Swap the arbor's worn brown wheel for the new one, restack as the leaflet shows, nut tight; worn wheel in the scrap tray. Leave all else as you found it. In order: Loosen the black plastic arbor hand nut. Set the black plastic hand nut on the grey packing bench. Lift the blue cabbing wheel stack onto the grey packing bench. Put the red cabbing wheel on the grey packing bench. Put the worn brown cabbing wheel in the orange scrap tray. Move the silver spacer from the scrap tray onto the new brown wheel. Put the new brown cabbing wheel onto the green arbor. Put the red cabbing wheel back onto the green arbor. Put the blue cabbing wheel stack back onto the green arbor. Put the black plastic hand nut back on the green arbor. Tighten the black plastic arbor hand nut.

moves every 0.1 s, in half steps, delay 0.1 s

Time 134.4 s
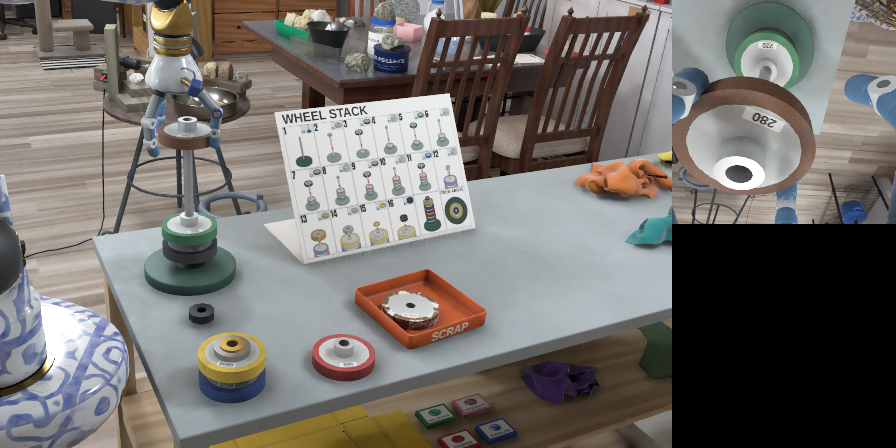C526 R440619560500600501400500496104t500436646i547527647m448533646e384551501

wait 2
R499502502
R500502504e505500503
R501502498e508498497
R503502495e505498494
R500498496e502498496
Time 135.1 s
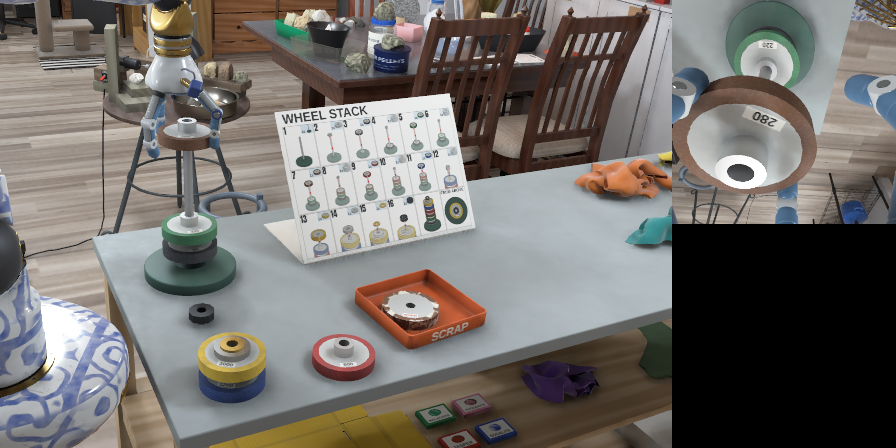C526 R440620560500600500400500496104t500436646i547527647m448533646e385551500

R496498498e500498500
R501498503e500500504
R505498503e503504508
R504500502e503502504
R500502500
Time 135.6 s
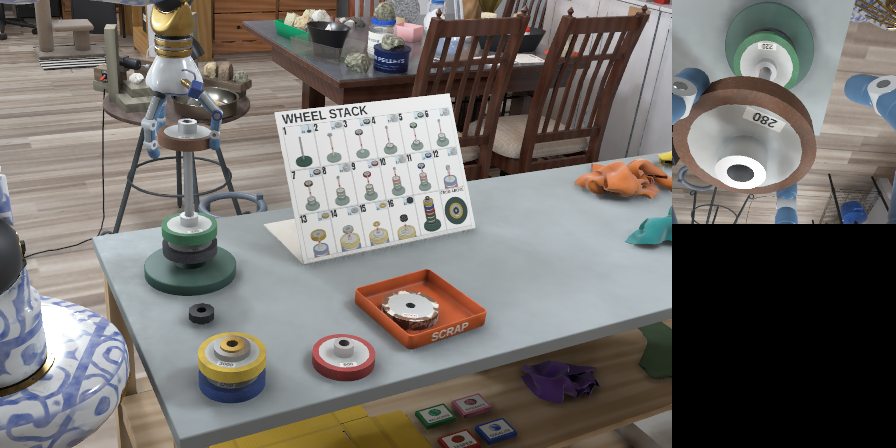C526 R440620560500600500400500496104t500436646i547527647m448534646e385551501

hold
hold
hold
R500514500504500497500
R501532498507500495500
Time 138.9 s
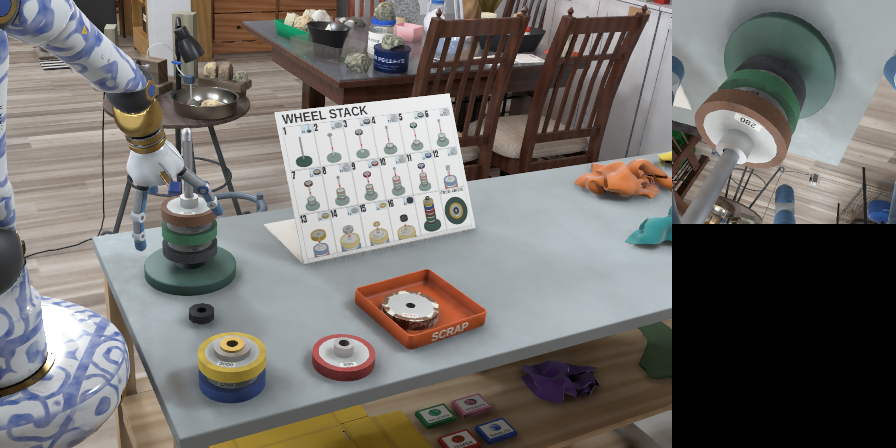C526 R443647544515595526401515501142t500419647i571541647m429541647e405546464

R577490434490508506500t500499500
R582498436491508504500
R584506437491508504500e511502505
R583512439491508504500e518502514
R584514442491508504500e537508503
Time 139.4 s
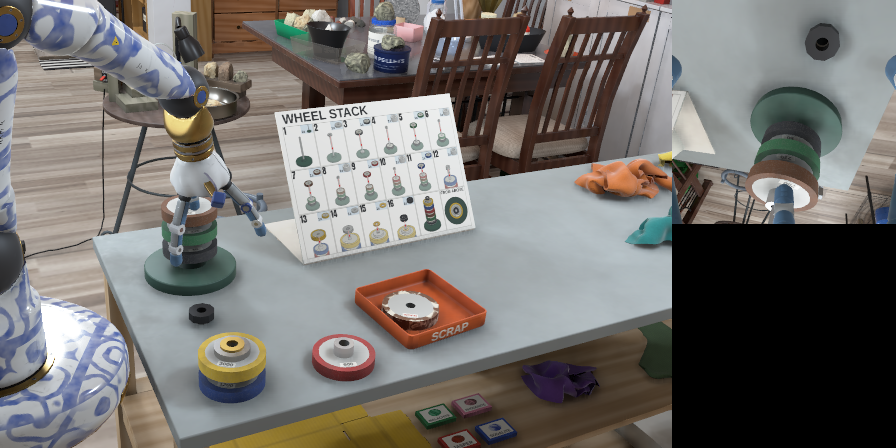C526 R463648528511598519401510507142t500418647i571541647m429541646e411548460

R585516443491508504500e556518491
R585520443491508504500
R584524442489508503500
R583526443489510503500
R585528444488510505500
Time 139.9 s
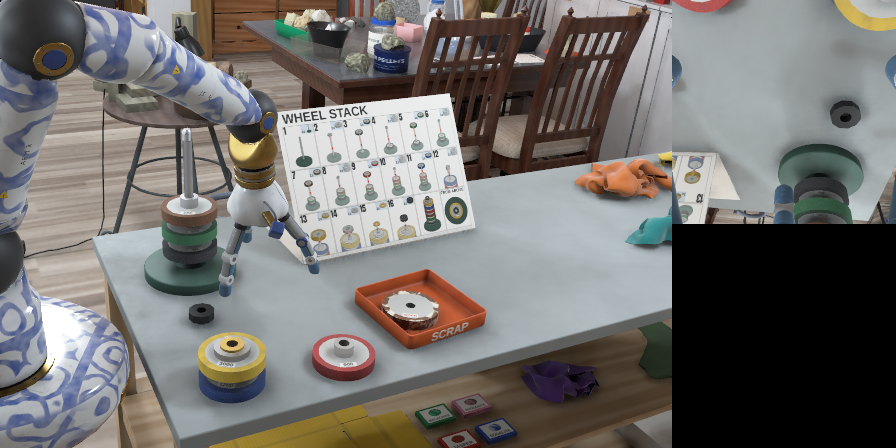C526 R485654512506599510401505514142t500418647i571541647m429541646e429555455

R583532443491508504500
R581538447492506503500
R575546451491508504500
R567554458491508504500
R547556470495506502500
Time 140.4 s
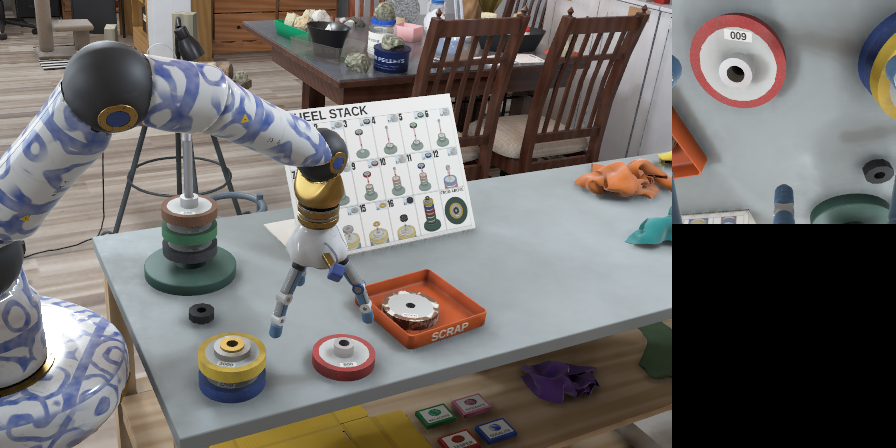C526 R505666498500600502402500520142t500418647i571541647m429541646e447568453

R525546481497504501500
R511526492
R504508497
hold
hold
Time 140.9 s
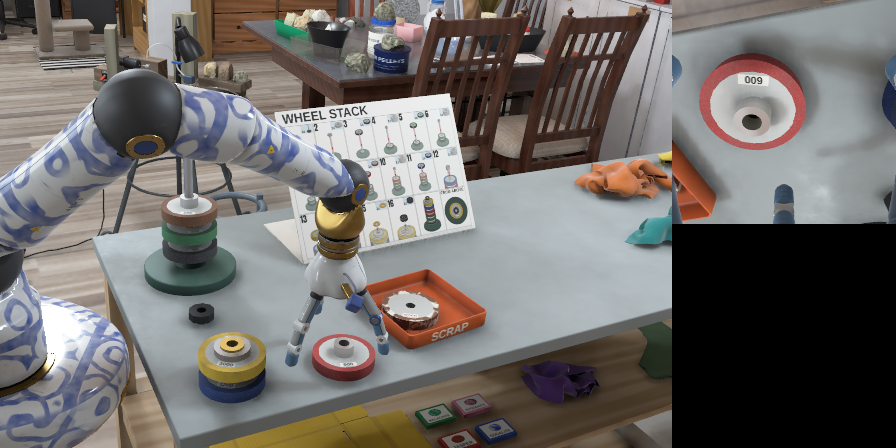C526 R509672496499600500402499522142t500418647i571541647m429541646e451572452

R500514500
R500530500
R500540500
R500540500t500503500i498499500m503498500
R500536500t500508500i493496500m508495500
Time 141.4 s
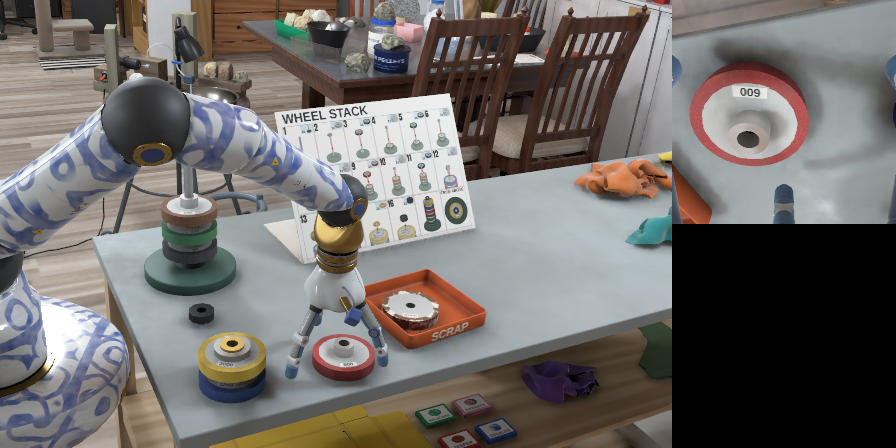C526 R509680496499600500402499522142t500419647i570541647m430540646e454576453

R500532500t500512500i490494500m511494500
R498518499t500511500i491495500m510494500
Rt500508500i491495500m510494500
Rt500506500i491495500m504498500
Rt500505499i497498499m504498500
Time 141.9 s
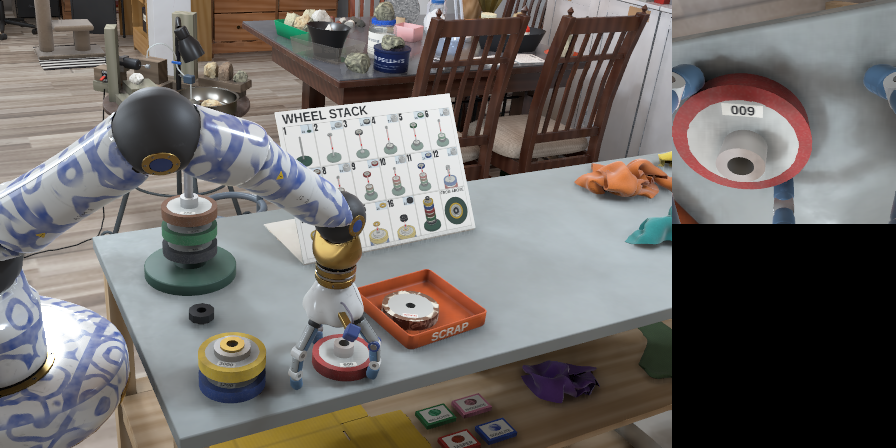C526 R508684496500600500402500522114t500434647i556532647m445532647e455577453

R500500500t500496500i497498499m503498500
R500500500t500500501i495497501m507495501
Rt500513502i480488500m522487500
Rt500527500i467481495m535480495
Rt500528499i469482494m534479494
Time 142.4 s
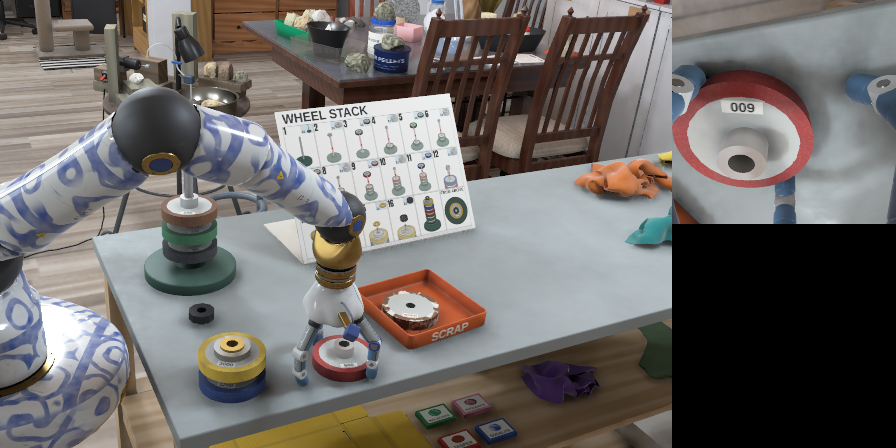C526 R509684496500600500402500522087t500435647i530517645m457535647e455577453

R500496500t500525499i481489494m527474493
R500476500t500521499i502501501m511474497
R500454500t500516499i508505502m505476498
R498446499t500513500i513508503m502480499
R498452499t500510500m503483499
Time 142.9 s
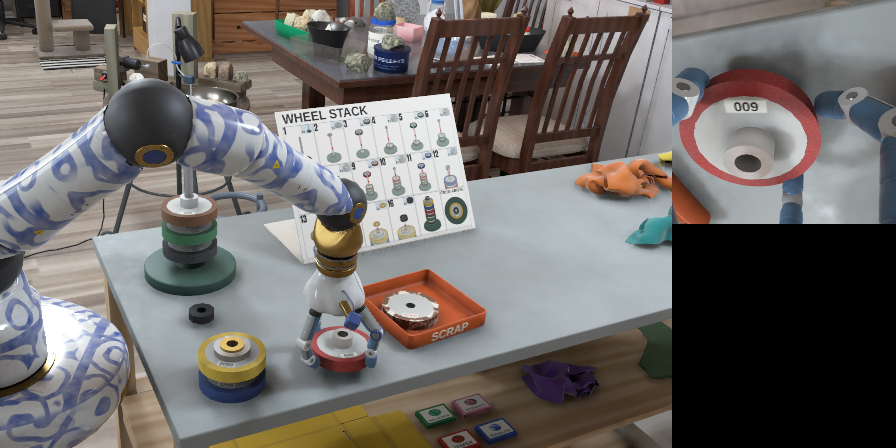C526 R509675496500600500402500522093t500436646i535520647m452533646e452574453

R500470500t500508501i509505501m505487500
Rt500507501i506503500m505489500
Rt500506501i505503500m505490501
R500498500i504502499m505491500
R498494504t500506500i504502499m505493500
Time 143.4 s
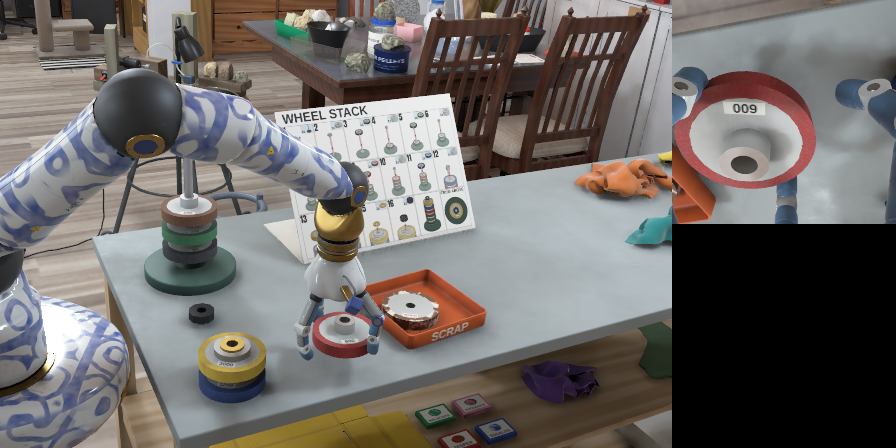C526 R509673496500600500402500522100t500435646i543525647m449532647e451572453

R487476512i503502500
R476456521500498500500t500505500
R459438535
R450430544500498500500t500505501
R448428550500494500500m505494500
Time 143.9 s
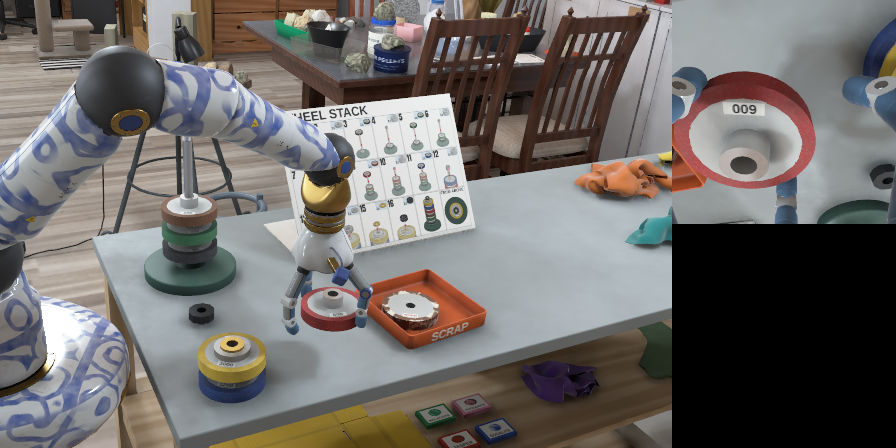C526 R501661503500600500402500521103t500434646i546527647m449532646e443565456

R447428551500490500500
R445430551499488502500i501500500e461470516
R445430551501486503500
R445430551502484501500m504494500
R444430552502484501500
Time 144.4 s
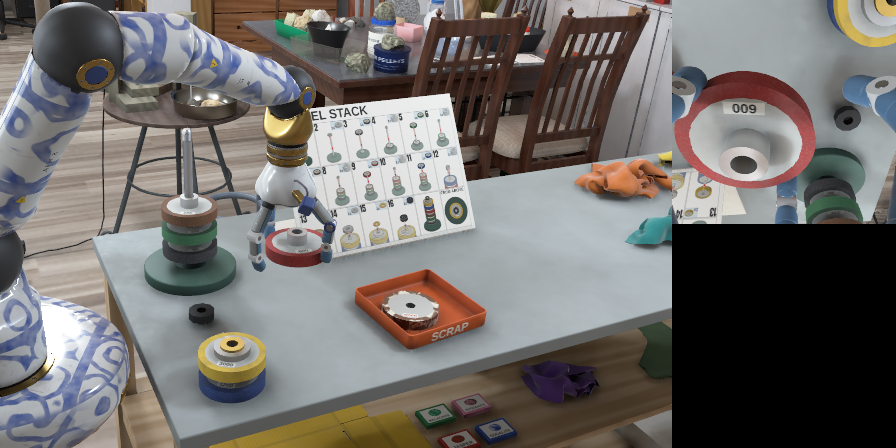C526 R486642517501600500400501509103t500434646i546527647m450532646e431556461

R444432552499488502500
R446432553499490502500
R446432553502488501500
R444432552502488501500
R444434552501488503500
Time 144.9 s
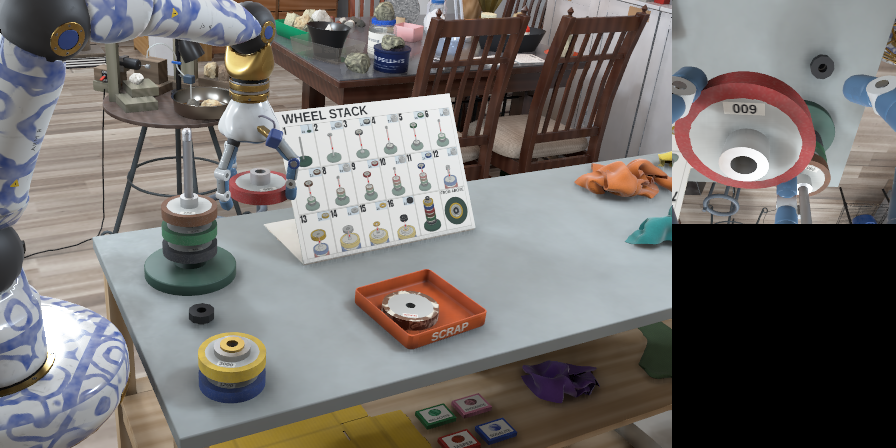C526 R471623531501600500400501498103t500435646i547527647m449532646e421551467

R443436554501488503500
R442436556500490500500
R440438557500492500500
R440446557501494503500
R439456559501494503500
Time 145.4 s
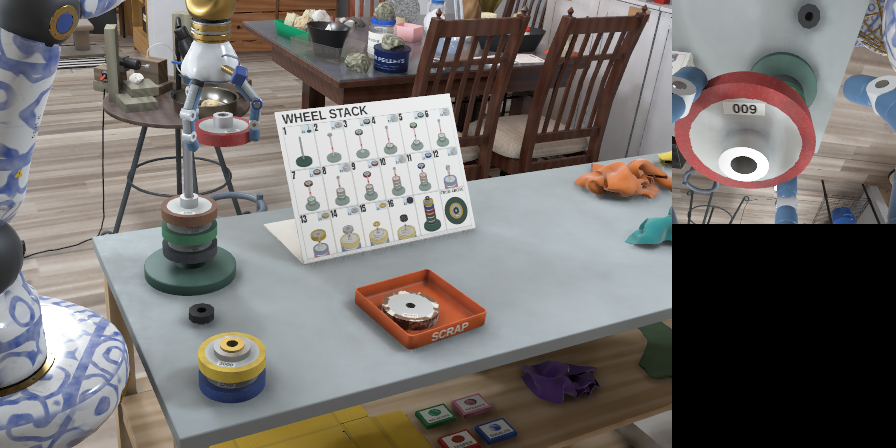C526 R455607547500600500401500490103t500435646i547527647m449533646e418550474

R438476560500492500500
R438500560500492500500
R453522543502492501500
R473534527502494501500
R488524510
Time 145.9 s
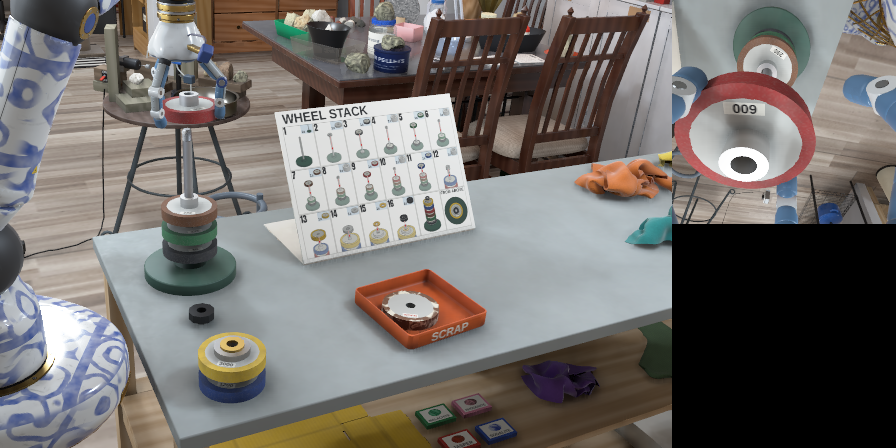C526 R441608560500600499401500483103t500435646i547527647m449533646e421551482

hold
hold
hold
R502510501
R500522500
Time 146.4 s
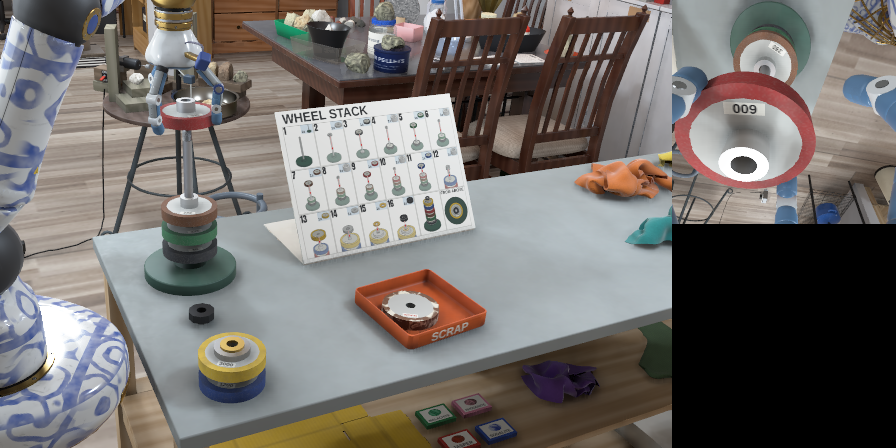C526 R441610560500600500401500483103t500435646i547527647m449533646e422551482

R500528500
R501528498
R501528498
R500526500
R500516500
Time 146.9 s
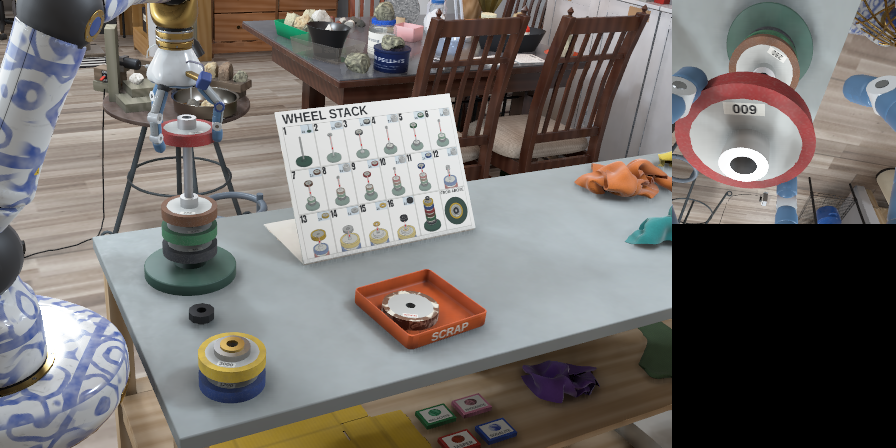C526 R441618560500600500401500483103t500435646i547527647m449532646e423552481

hold
hold
hold
R500514500504500500500
R500530500508500497500
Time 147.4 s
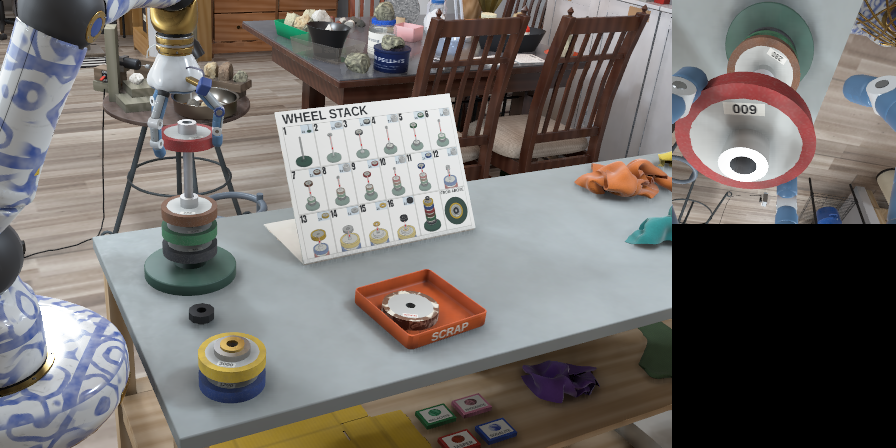C526 R441621560500600501401500483103t500435646i547527647m449533646e423552481

R498540499519500494500
R496548498528500490500e450480461
R497550496531500487500
R499552497531502489500
R499556497527502491500
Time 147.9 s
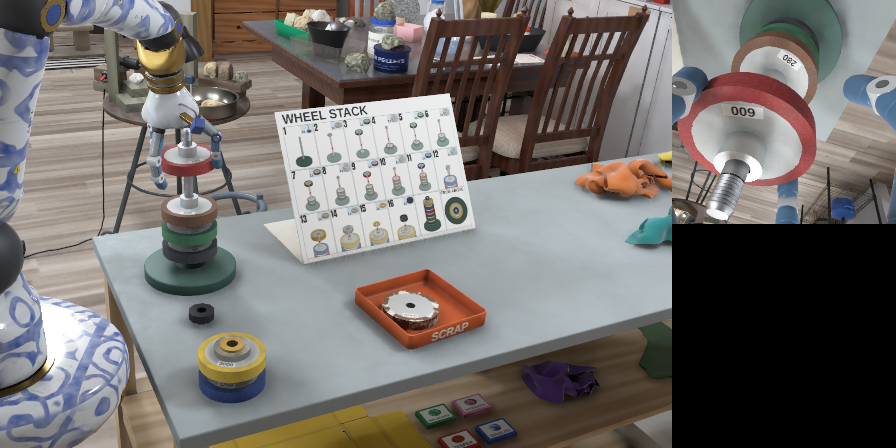C526 R441634560509597523402513484103t500435646i547527647m450533646e411547473

R500554500520500492500
R500546500511500497500
R499536502
R499528502
R500520500
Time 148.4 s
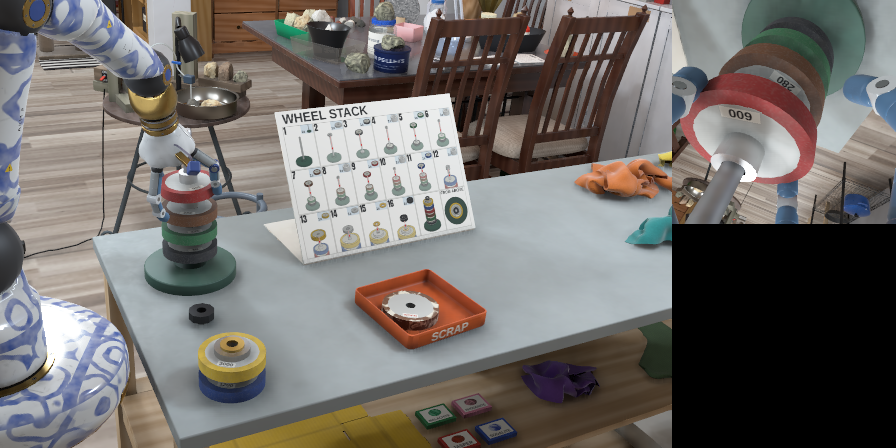C526 R441646560511594532402517486103t500435646i547527647m450533646e411548473

R500510500
hold
hold
R500500500t500504500m503495500
R500500500500498500500t500501500m501498500
